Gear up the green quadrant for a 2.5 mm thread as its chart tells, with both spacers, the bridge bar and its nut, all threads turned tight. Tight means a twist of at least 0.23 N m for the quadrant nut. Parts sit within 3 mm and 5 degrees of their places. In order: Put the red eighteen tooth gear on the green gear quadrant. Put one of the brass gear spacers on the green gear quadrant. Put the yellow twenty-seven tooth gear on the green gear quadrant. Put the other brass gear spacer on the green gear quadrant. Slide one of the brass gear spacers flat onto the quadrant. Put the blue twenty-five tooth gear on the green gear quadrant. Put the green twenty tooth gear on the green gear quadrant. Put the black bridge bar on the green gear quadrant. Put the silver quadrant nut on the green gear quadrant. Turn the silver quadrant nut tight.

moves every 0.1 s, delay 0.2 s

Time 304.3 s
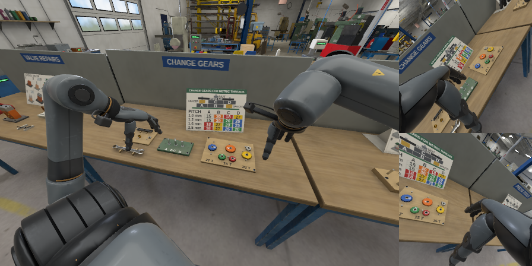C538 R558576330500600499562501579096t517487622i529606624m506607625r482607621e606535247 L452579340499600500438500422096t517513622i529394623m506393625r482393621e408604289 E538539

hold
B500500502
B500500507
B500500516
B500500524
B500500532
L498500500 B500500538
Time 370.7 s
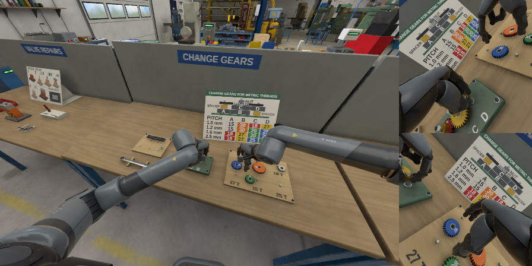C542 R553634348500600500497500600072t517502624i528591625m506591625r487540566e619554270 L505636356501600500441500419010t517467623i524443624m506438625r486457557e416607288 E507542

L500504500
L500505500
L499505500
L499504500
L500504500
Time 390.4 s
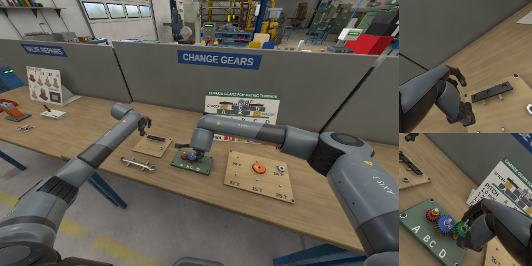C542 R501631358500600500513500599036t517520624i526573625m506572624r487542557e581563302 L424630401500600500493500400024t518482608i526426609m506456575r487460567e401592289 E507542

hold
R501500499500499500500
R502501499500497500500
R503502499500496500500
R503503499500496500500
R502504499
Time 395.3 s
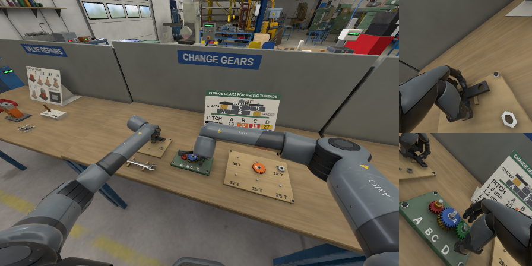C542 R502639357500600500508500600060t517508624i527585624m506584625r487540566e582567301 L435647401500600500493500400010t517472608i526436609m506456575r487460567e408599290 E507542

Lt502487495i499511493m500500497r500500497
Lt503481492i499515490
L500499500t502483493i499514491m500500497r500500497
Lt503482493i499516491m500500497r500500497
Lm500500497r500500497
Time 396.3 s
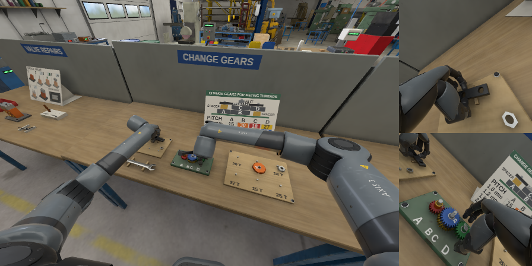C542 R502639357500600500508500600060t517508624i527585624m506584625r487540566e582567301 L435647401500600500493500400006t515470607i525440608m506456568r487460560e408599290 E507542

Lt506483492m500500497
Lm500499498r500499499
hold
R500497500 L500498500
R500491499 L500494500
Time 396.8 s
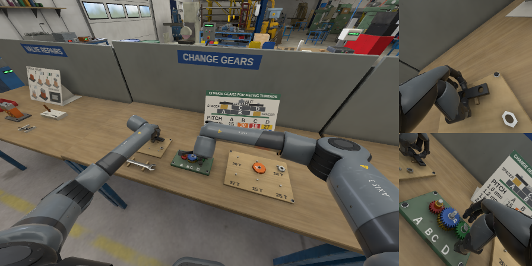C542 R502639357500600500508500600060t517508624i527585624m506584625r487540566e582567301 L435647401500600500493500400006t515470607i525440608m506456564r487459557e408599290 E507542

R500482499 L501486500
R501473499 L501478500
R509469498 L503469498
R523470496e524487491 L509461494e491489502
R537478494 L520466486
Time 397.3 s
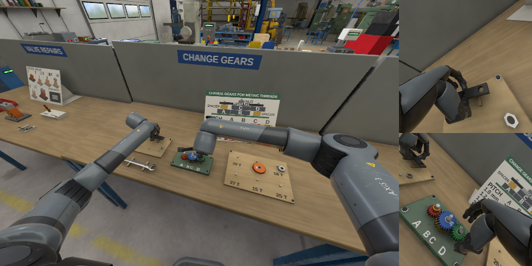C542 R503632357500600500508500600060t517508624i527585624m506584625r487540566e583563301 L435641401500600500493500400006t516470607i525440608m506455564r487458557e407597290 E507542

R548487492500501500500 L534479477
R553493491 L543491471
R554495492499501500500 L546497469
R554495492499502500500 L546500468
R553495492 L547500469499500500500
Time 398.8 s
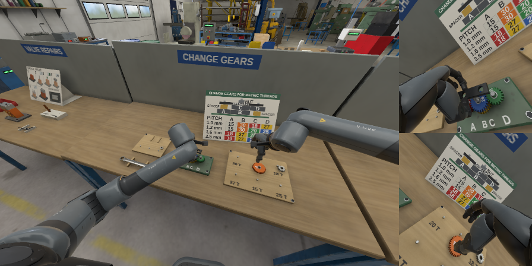C542 R564618348500600500512500599060t517508624i527585624m506584625r487540566e623546262 L492628361500600500493500400006t516470607i525440608m506455564r487458557e419608287 E507542

hold
hold
hold
hold
L500500500500499501500
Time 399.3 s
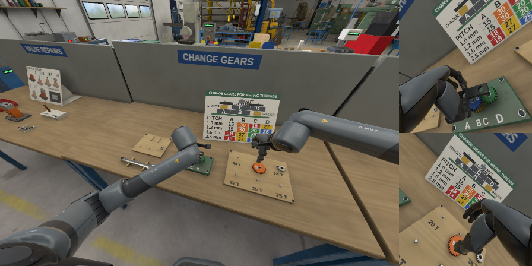C542 R565618347500600500512500599060t517508624i527585624m506584625r487540566e623546261 L493630360500600499493499400006t516470607i525440608m506455564r487458557e420609286 E507542

L500502499501497501500t506482491i499517490r500499500
L501503499501496501500
L501505499500495501500
L500504500500496500500
L500505500500498500500
L500505500
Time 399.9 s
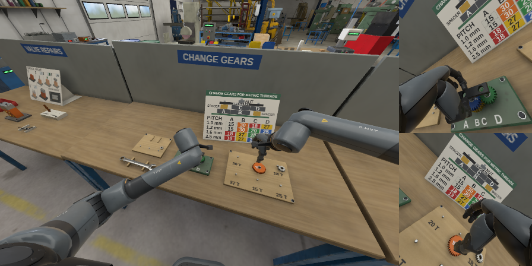C542 R565618348500600500512500599060t517508624i527585624m506584625r487540566e623546261 L494631360499600500499500400006t516470607i525440609m506455564r486457557e421610287 E507542

L500505500
L500504500
L500504500
L500505500
L499505499
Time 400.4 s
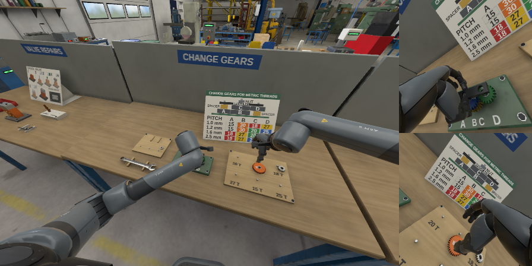C542 R565618348500600500512500599060t517508624i527585624m506584625r487540566e623546261 L494634360499600500500500400006t516470607i525440609m506455564r486457557e421610286 E507542

L499505499
L500504500
L500505500
L500505500
L500503500
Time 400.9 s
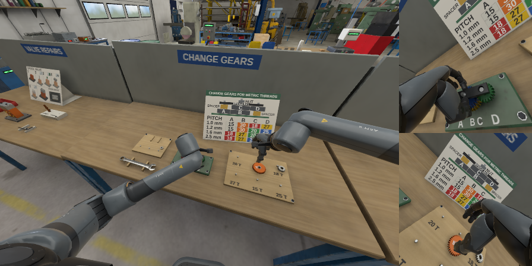C542 R565618348500600500512500599060t517508624i527585624m506584625r487540566e623546261 L493637360499600500500500400006t516470607i525440609m506455564r486457557e421611285 E507542

L500501499
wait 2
Lt505487494i499513493
L500499500t502495498i500505498
Lt500501500i500500501
Lt500501500i500499500
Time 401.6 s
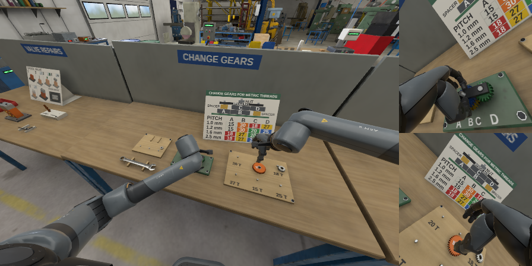C542 R565618348500600500512500599060t517508624i527585624m506584625r487540566e623546261 L493639360499600500500500400006t516470607i525440609m506455564r486457557e421611284 E507542

Lt500502500i500499500
L500498500t500502500i500498499
L500493500t501505500i501494499m500500502r500501502
L500487500t501509500i501489499m500501505r500501505
L499480500t501506500i501492500m500502507r500503507e498494507
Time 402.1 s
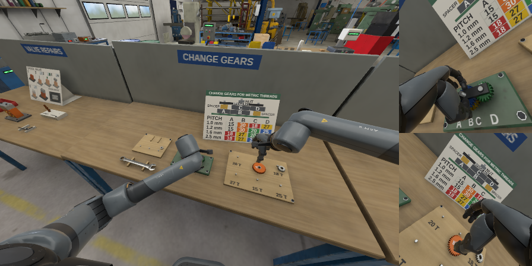C542 R565618348500600500512500599060t517508624i527585624m506584625r487540566e623546261 L493638360499600500500500400011t516473607i525437609m506455564r486457557e421611284 E507542

L495475502500499500500m500501507r500502506
L480480508500495500500t500499500m500500506r500501505
L465492513500492500500
L457503516500490500500
L453510517500489500500r500500501
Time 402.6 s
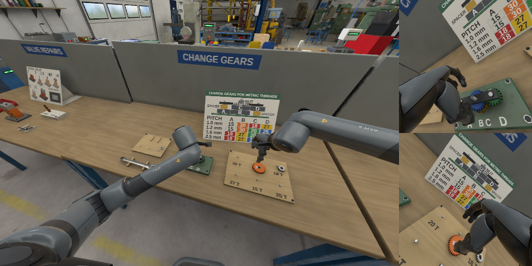C542 R565618348500600500512500599060t517508624i527585624m506584625r487540566e623546261 L489629362499600500504500400022t517480607i526428609m506457572r487460565e420609287 E507542

L452513517500489500500m500500501
L453513517501489500500e483496490
L456512516501489500500e485495492
L459511515501490500500
L465510513500492500500
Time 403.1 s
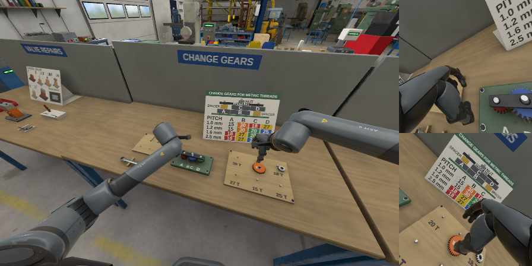C542 R565618348500600500512500599060t517508624i527585624m506584625r487540566e623546261 L465634371499600500523500403021t517479607i526428609m506456575r487460567e411608282 E507542

L472507510500494500500
L480505507501496500500
L487503504501498500500
L493501502
L497500501
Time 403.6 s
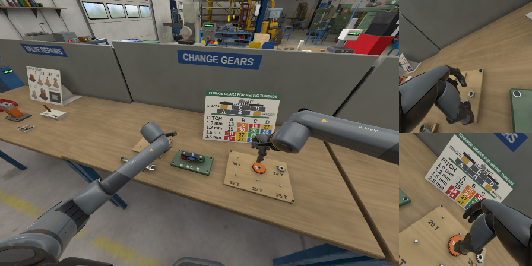C542 R565618348500600500512500599060t517508624i527585624m506584625r487540566e623546261 L447639378500600500536500407021t517479607i526428609m506456575r487460567e407606279 E507542

hold
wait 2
L500500500
L500501500
hold
hold
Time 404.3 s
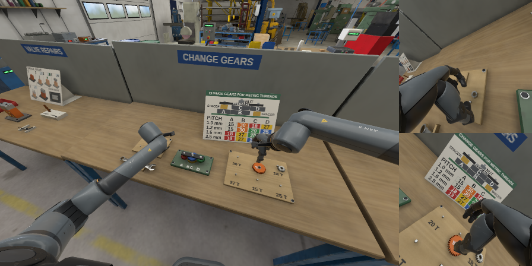C542 R565618348500600500512500599060t517508624i527585624m506584625r487540566e623546261 L445639379500600500537500407021t517479607i526428609m506456575r487460567e407606279 E507542

L500500500
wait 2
L501503502t500495500i499505500
L502507504
L502510505
L502511505i500503500
L502511504499499500500
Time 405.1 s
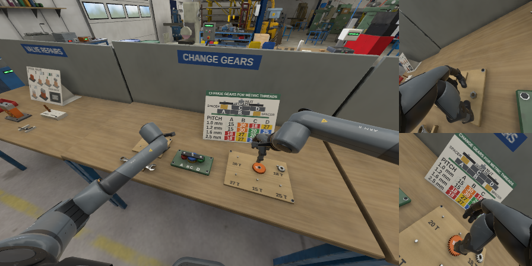C542 R565618348500600500512500599060t517508624i527585624m506584625r487540566e623546261 L446641380500600500537500407016t517476608i526431609m506456575r487460567e408607280 E507542

L501511503t501502500
L501510502t501495498i500507497m500500498r500500498
L500509501t501500500i500501500m500499500r500500501
L500506500t500495499i499504499m500500498r500500499
L500504500t499501501i500496502m500500501r500500501
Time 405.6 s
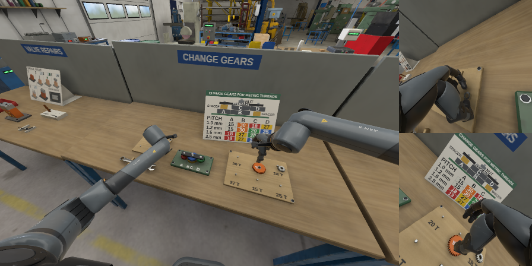C542 R565618348500600500512500599060t517508624i527585624m506584625r487540566e623546261 L447647382500600499538499407012t518474607i526435608m506456575r487460566e410608281 E507542

L500502500
hold
Lt500502501i500497501
Lt500503501i500497501
Lt500499501i500501501
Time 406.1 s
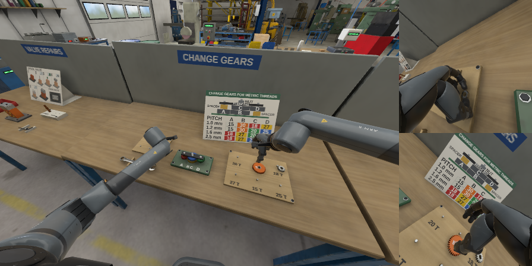C542 R565618348500600500512500599060t517508624i527585624m506584625r487540566e623546261 L447648382500600500538500407010t517472607i526435608m506456575r487460567e410608281 E507542

L500500500500501500500t500496501i500504501
L500499500t500496500
Lt500496500i499505500
L500500500i499505500
Lt500503500i500501500
Lt501496497i500506496m500500499r500500499
Lt502488493i499512492m500500497r500500497
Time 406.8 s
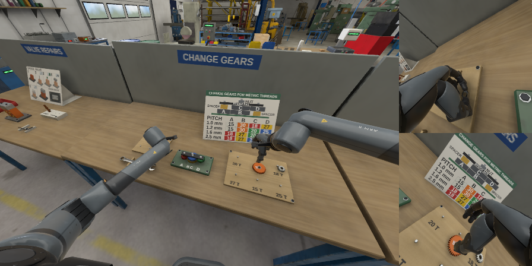C542 R565618348500600500512500599060t517508624i527585624m506584625r487540566e623546261 L447648382500600500537500407005t517469608i525439610m506456575r487460567e410608280 E507542

Lt503482491i499515490
Lm500500497r500500497
Lt503482492i499517490m500500497r500500497
L500499500m500500497r500500497
L500496500m500500497r500500497
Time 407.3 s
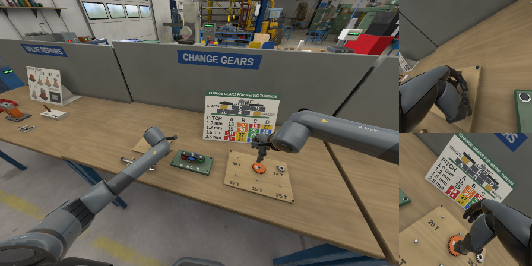C542 R565618348500600500512500599060t517508624i527585624m506584625r487540566e623546261 L447648382500600500537500407004t517468607i525441608m506456572r487460564e410608280 E507542

L500492500m500500497r500500497
L500484500
L501476499501499500500m500500497r500499498e495494505
L502467498501497500500
R500499500 L507462497500496500500
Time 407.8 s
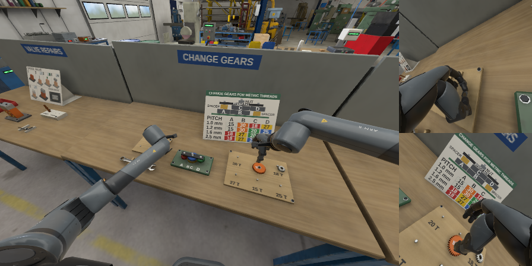C542 R565618348500600500512500599060t517508624i527585624m506584625r487540566e623546261 L447644382500600500537500407003t517468607i525441609m506456567r487460559e410607281 E507542

L520467491500496500500m500499498r500499499
L534477484499496500500
L543488480499495500500
L546497479500495500500
L547501478500495501500e525507508
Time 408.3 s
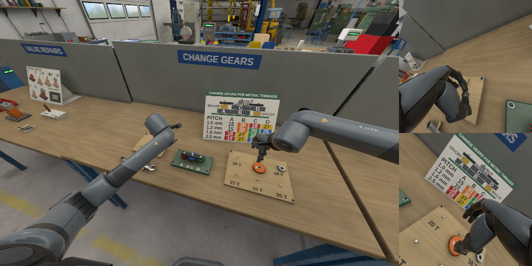C542 R565617348500600500512500599060t517508624i527585624m506584625r487540566e623546261 L455628378500600501543500410004t517468607i525441609m506455564r487458557e412606285 E507542

L547500478500496501500e526505508
L544501480500496500500e527505507
L540501482500496500500
L534502484500497500500
L526504487500498500500
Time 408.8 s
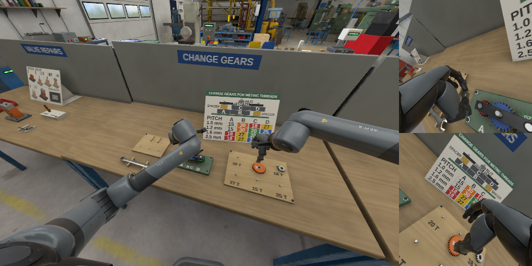C542 R565618348500600500512500599060t517508624i527585624m506584625r487540566e623546261 L480627366500600501551501414004t517468607i525441609m506455564r487458557e426610289 E507542

L517506491
L510506495
L504505498
L501503500
L500502500
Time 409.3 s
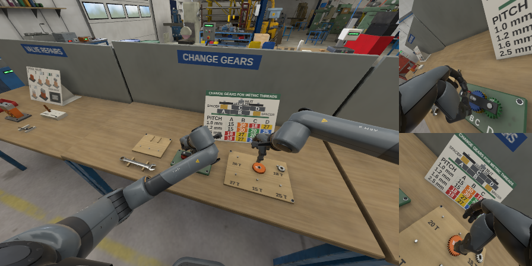C542 R565618348500600500512500599060t517508624i527585624m506584625r487540566e623546261 L492629360500600501554501416004t517468607i525441609m506455564r487458557e435612290 E507542

hold
hold
hold
L500499500e493493507
L500499501500499500500e482481518
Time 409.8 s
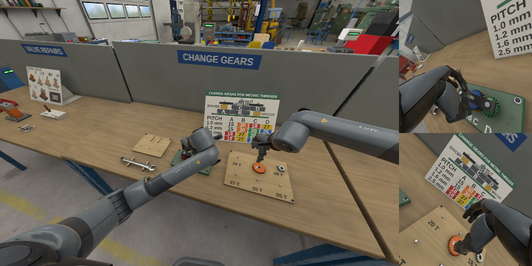C542 R565618348500600500512500599060t517508624i527585624m506584625r487540566e623546261 L493630359500600501554501416004t517468607i525441609m506455564r487458557e435612290 E507542

Le476471524
L498499501e475467524
L498498501500500499500e478464523
Le481460523
L500498501e485458522
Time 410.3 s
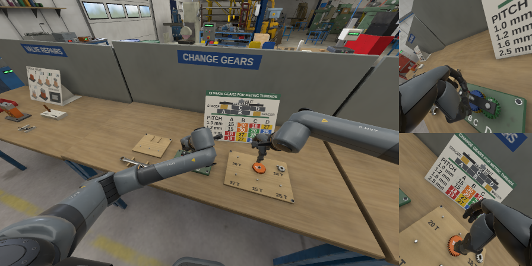C542 R565618348500600500512500599060t517508624i527585624m506584625r487540566e623546261 L493630359500600501554501416004t517468607i525441609m506455564r487458557e426601299 E507542

Le489456520
L500498501e493455518
Le495455515
L500498500500500499500e501455514
L500498500e504454512
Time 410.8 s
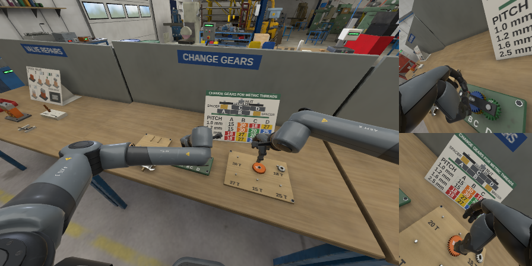C542 R565618348500600500512500599060t517508624i527585624m506584625r487540566e623546261 L493630359500600501554501416004t517468607i525441609m506455564r487458557e419578310 E507542

L500498501i499518488r500499499e507453510
Le510455508
L501498500500500499500e515457505
L501498500e513461503
L500498500500500500500e508480501
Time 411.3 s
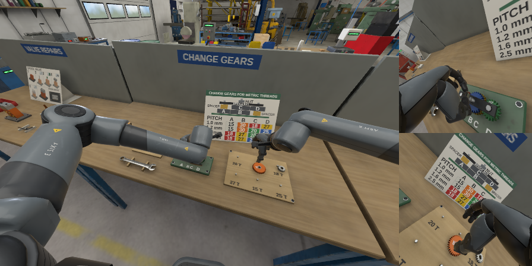C542 R565617348500600500512500599060t517508624i527585624m506584625r487540566e623546261 L493630359500600501554500416004t517468607i525441609m506455564r486457556e422553316 E507542

Le502495500
hold
hold
hold
L501501500
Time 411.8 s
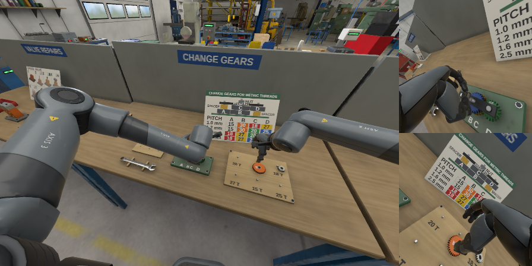C542 R565618348500600500512500599060t517508624i527585624m506584625r487540566e623546261 L493630359500600501554500416004t517468607i525441609m506455564r486457556e425543317 E507542

L501503499
L501504499
L500504499
L500504500
L500504500
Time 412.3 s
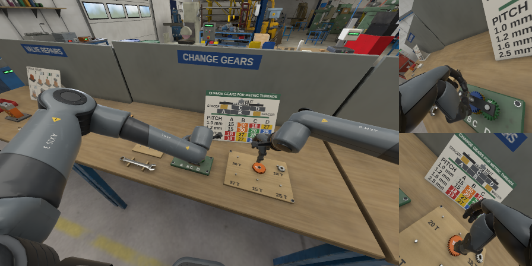C542 R565618348500600500512500599060t517508624i527585624m506584625r487540566e623546261 L493631359500600500554500416004t517468607i525441609m506455564r486457556e426544317 E507542

L500504500
L500505499
L500505499
L500504500
L500504500
